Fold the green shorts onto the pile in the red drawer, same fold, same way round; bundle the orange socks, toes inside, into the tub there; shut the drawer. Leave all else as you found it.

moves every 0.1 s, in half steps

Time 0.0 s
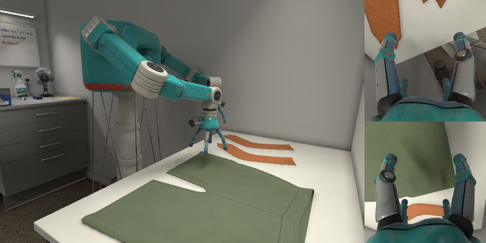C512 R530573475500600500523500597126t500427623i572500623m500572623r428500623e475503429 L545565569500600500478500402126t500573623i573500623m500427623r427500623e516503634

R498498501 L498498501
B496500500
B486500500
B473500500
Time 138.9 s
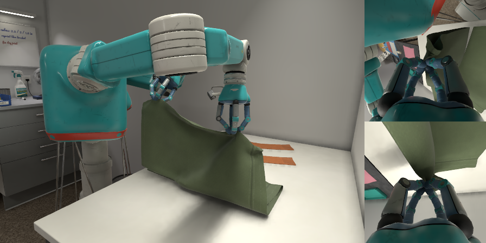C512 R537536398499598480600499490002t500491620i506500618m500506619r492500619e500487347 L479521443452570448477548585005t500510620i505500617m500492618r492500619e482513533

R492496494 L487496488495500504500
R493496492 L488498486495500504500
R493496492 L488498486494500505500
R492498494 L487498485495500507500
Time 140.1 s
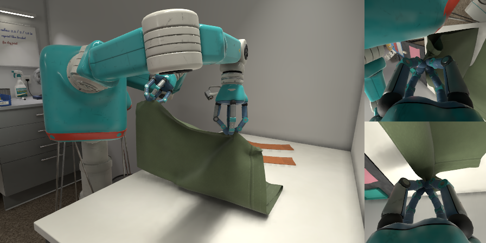C512 R535536396499598480600499490002t500491620i506500618m500506619r492500619e497486345 L475521437448564444474551582005t500510620i505500617m500492618r492500619e481517529

hold
hold
hold
hold
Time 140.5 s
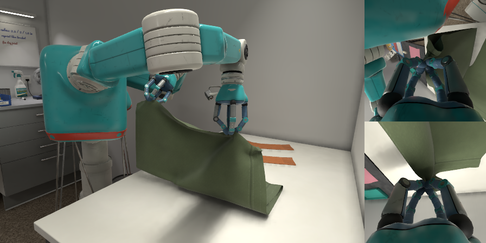C512 R535536396499598480600499490002t500491620i506500618m500506619r492500619e498486345 L475521437448564444474551582005t500510620i505500617m500492618r492500619e481517529

hold
hold
hold
hold
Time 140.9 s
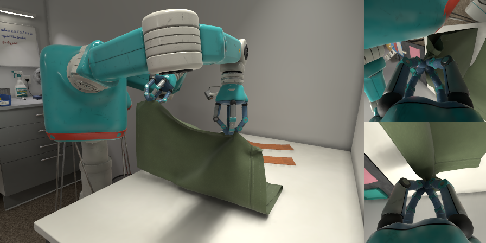C512 R535536396499598480600499490002t500491620i506500618m500506619r492500619e498486345 L475521437448564444474551582005t500510620i505500617m500492618r492500619e481517529

hold
hold
hold
hold
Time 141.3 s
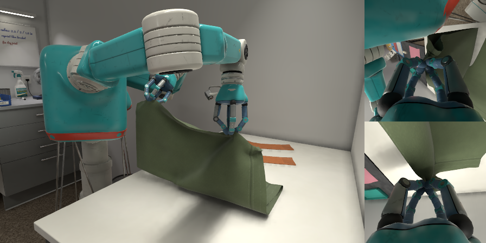C512 R535536396499598480600499490002t500491620i506500618m500506619r492500619e498486345 L475521437448564444474551582005t500510620i505500617m500492618r492500619e481517529

hold
hold
hold
hold
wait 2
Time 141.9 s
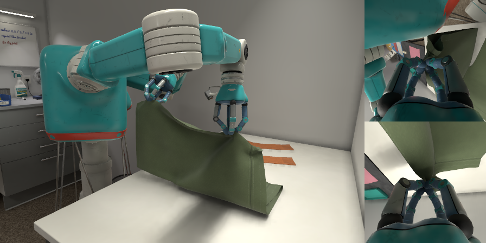C512 R535536396499598480600499490002t500491620i506500618m500506619r492500619e498486345 L475521437448564444474551582005t500510620i505500617m500492618r492500619e481517529

hold
hold
L498496501
R500496500 L500496503
R501496502 L501498507502500499500
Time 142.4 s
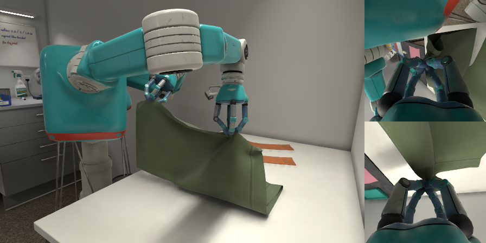C512 R536536396499598480600499490002t500491620i506500618m500506619r492500619e498486345 L475521438448564444474551582005t500510620i505500617m500492618r492500619e481517529

R503498503 L502498509
R502498506 L505498509503500497500
R504498507 L508498512
R507498508 L507498515503500497500
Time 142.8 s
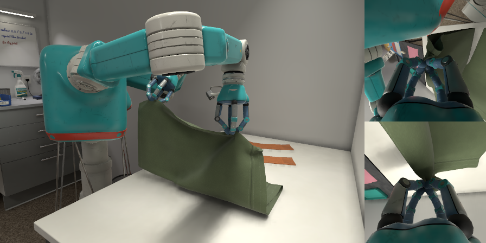C512 R537536397499598480600499490002t500491620i506500618m500506619r492500619e499486346 L477522440449566445475550583005t500510620i505500617m500492618r492500619e481516531

R506498510 L509498516503500497500
R508498512 L510500518503502495500
R508500512 L511502519503502495500
R507502515 L510504521505500496500
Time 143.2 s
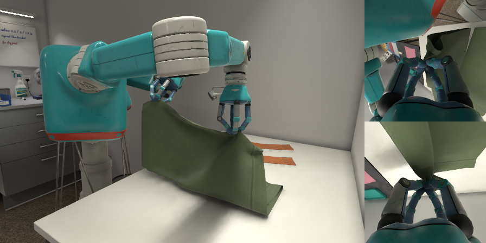C512 R539537400499598480600499490002t500491620i506500618m500506619r492500619e501487349 L479522445451569447478549584005t500510620i505500617m500492618r492500619e481515533

R507504515 L510510521505500496500
R509506516 L510518518505500496500
R510510518 L511522519503500497500
R513510521 L514522525505500496500
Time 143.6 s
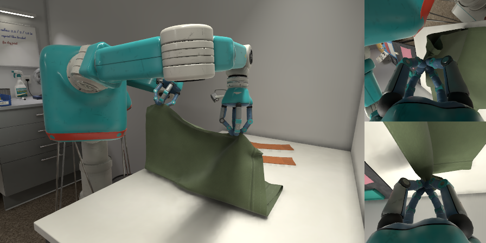C512 R541539404499598479600499490002t500491620i506500618m500506619r492500619e504489352 L482527449452572449479547586005t500510620i505500617m500492618r492500619e481516537

R515510524502500499500 L518520530506500495500
R516510528504500499500 L523516536508500493500
R520510533504500499500 L525512542508500493500
R523508536 L528512548508500493500
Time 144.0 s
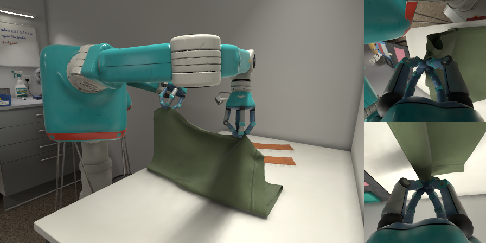C512 R546542411499598482599499490002t500491620i506500618m500506619r492500619e508492357 L487531457456577453481543588005t500510620i505500617m500492618r492500619e481516542

R524508537504500499500e521506534 L530512551506500492500
R524510540 L530512551506500492500
R523512539504500499500 L529514549508500493500
R523514536 L529516546508500493500
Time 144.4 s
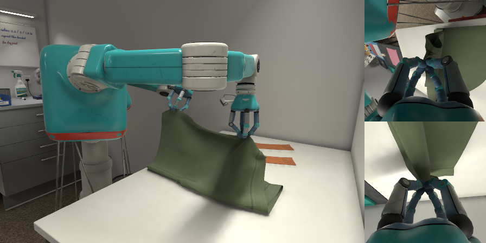C512 R551545419499599485599499490002t500491620i506500618m500506619r492500619e513494365 L495534469460581457483539590005t500510620i505500617m500492618r492500619e480515548

R521514534504500499500 L528518545508500493500
R519516531504500499500 L525520542508500493500
R518518530504500499500 L523522539508500493500
R516520528 L521526537508500493500
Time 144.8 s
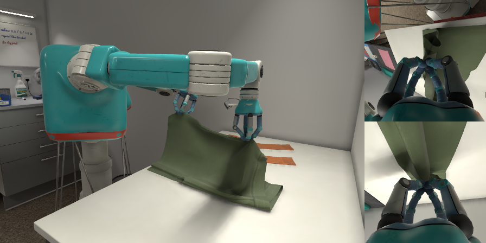C512 R556549426499599487599499490002t500491620i505500618m500506619r492500619e516497371 L501540478464585461485535592005t500510620i505500617m500492618r492500619e479515553

R516522528504500499500 L523532539508500493500
R516524528504500499500 L523534536508500493500m500526480e494500521
R515526527504500499500r527500478 L521534534506500492500
R515528524504500499500 L519536531506500492500
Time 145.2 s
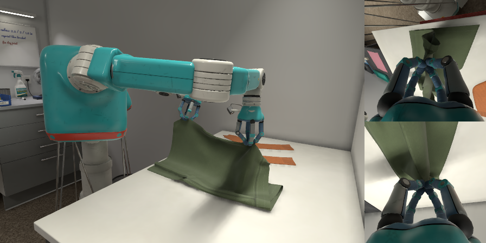C512 R560556432500600490599499490002t500491620i505500618m500506619r492500619e518501377 L506548486468588466486532594005t500510620i505500617m500492618r492500619e478516557

R514530522504500499500 L518538530508500493500t500480486r526500478
R511530519 L515540527508500493500
R510530518504500499500 L514540525508500493500
R509532516504500499500 L512540524508500493500
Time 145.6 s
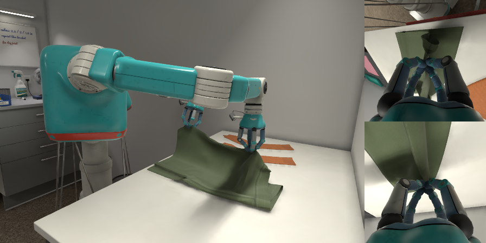C512 R563563437500600493599499490002t500491620i505500618m500506619r492500619e519505382 L510557492472592471488527596005t500510620i505500617m500492619r492500619e476518560

R509532516504500499500 L511542519508500493500m500526479
R507532515504500499500 L511544519509498492500
R506534513504500499500 L511546519508500491500i477500481
R506534510504500499500 L509544516506500492500
